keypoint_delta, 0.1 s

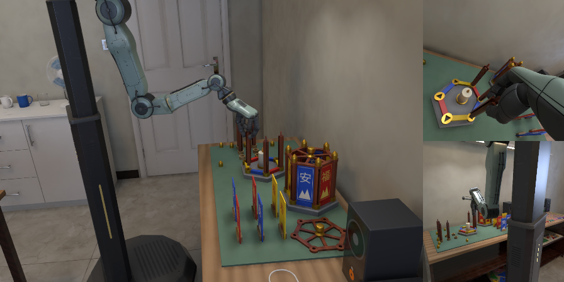R 123 557 1411, 1 100 -1, 89 -1 -45, 14, tips 19 38 148, 31 72 150, 7 70 150, -13 52 67. Base. Camera 774, -3 38 92, 100 7 0

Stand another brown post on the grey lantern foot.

R499501495511500492486500504t501520493i498489496m500491496r500500500
